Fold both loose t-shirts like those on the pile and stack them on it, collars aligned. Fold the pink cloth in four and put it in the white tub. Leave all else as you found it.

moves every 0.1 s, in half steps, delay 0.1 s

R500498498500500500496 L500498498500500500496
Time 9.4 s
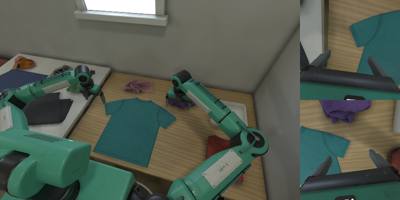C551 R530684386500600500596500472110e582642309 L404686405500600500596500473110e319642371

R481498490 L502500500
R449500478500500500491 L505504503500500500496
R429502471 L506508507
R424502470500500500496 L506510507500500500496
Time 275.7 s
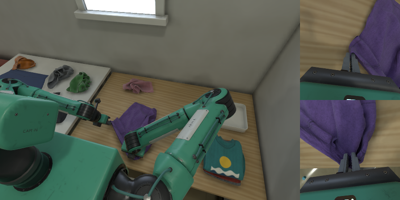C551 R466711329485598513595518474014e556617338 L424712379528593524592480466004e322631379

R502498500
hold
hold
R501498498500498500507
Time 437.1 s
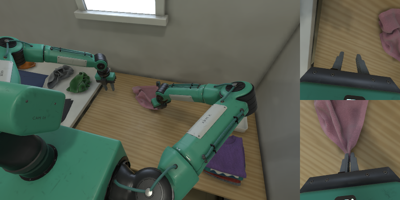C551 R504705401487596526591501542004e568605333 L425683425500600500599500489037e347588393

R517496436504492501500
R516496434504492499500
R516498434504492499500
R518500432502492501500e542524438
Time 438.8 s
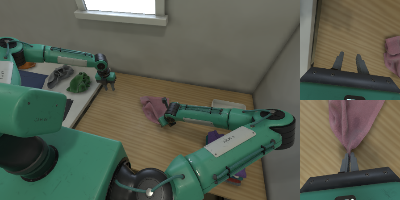C551 R511705373484594530585498552004e585609307 L425683425500600500599500489037e347588393

L595504499508500498500e588502521
L605506498508500498500e596508519
L599508500508500498500e590512514
L593506501508500498500
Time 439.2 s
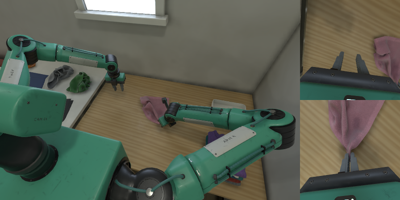C551 R511705373484594530585498552004e585609307 L442684425501600504599500489037e362588396

L589506500508500498500
L584510499508500498500
L582510500508500498500e580516498
L581510500508500498500e579514494
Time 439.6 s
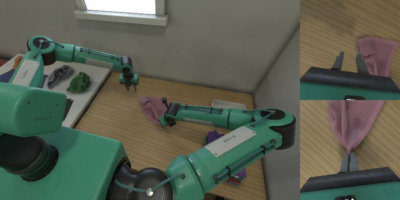C551 R511705373484594530585498552004e585609307 L462686425502600509599499489037e380592397

L577510501508500498500
L572512500508500498500
L568514501508500498500
L564514500507500496500
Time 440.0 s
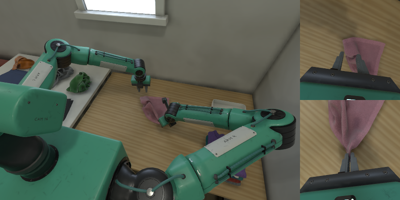C551 R511705373484594530585498552004e585609307 L480689425502599514599499489037e396595396

L560514501507500496500e560522485
L556514500508502498500
L556514500508502498500
L552516501508500498500
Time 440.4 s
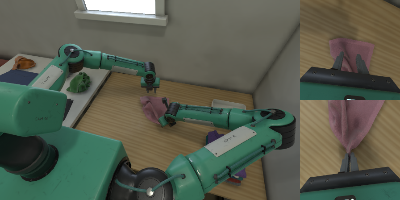C551 R511705373484594530585498552004e585609307 L493693426504598519599498489037e409600392

L546516503508500498500
L542516502508500498500
L539516500508500498500
L535514501507500496500e533538485
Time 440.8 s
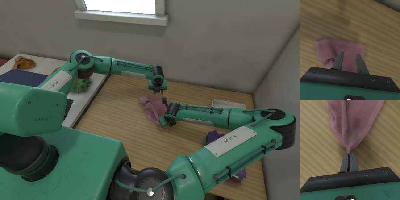C551 R511705373484594530585498552004e585609307 L504697426505597524599498489037e419606389

Re499500502 L531516500507500496500e529540484
L526518504508500498500
L525518502506500499500
L523516502504500501500e530548480
